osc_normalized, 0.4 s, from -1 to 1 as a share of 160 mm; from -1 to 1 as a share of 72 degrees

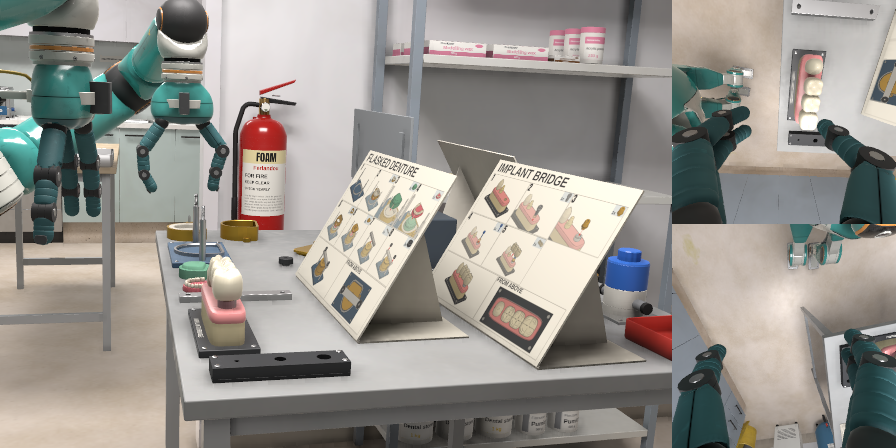R 323 -184 256, 0 0 -100, 0 100 0, 126, tips 0 -75 146, 12 74 147, -12 74 147. L 395 202 242, 1 0 -100, 98 19 1, 74, tips 0 46 145, 12 -45 147, -12 -45 147. Base. Camera 527 -964 398, 9 98 -18, 100 -8 5

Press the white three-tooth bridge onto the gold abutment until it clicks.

[0.000, 0.000, 0.000, 0.000, 0.000, 0.000, -1.00, 0.000, 0.000, 0.000, 0.000, 0.000, 0.000, 0.000, 0.000, 0.000, -0.010, -0.004, 0.007, 0.000, 0.000, 0.000, -0.19, 0.000, 0.000, 0.000, 0.000, 0.000, 0.000, 0.000, 0.000, 0.000, 0.000, 0.000, 0.000]
